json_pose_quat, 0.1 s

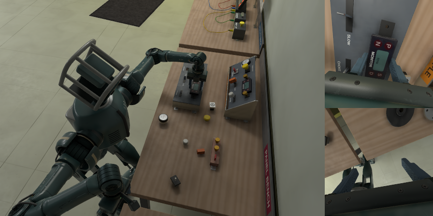R 328 -348 244, 1 0 -100, 0 -100 0, 110. L 332 514 76, -1 0 -100, 99 17 -1, 53. Base. Camera 595 -599 1107, -27 62 -73, 92 40 0
{"right": {"position": [0.328, -0.348, 0.244], "rotation": [0.002, 1.000, 0.000, 0.004], "gripper": 0.110}, "left": {"position": [0.332, 0.514, 0.076], "rotation": [0.004, -0.644, -0.765, 0.000], "gripper": 0.053}, "base": [0.000, 0.000, 0.000]}

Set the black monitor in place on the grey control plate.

{"left": {"position": [0.333, 0.515, 0.069], "rotation": [0.003, -0.644, -0.765, 0.000], "gripper": 0.044}}
